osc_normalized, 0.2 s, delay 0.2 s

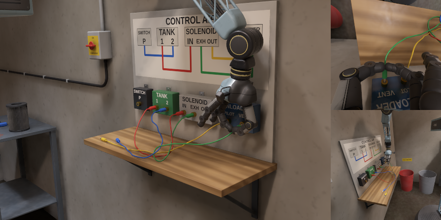R 547 -519 113, 11 17 -98, 30 93 20, 0, tips 0 -14 158, 30 102 173, 0 7 161, -30 102 172. Camera -527 -886 433, 85 48 -21, 48 -88 -3

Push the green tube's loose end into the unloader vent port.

[0.012, 0.001, 0.035, 0.000, 0.000, 0.000, 1.00, 0.000, 0.011, -0.005, 0.000, -0.017, 0.008, 0.000, -0.012, -0.006, 0.000, -0.016, 0.004]
